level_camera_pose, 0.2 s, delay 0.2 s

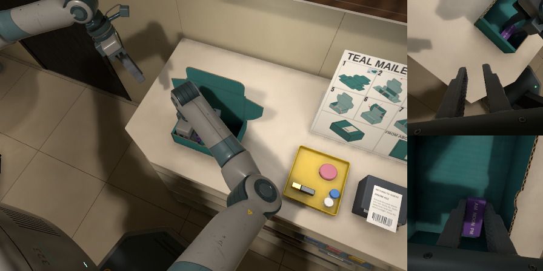R -105 916 453, 0 100 0, -41 1 -91, 29. L -271 716 583, 31 94 -15, 40 -27 -88, 26. Base. Camera 934, -8 89 44, 100 9 0
R474729363500600500459501409029 L432679396531594485540473412026 B500500500

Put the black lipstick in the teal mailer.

R474727363500600500459501409044
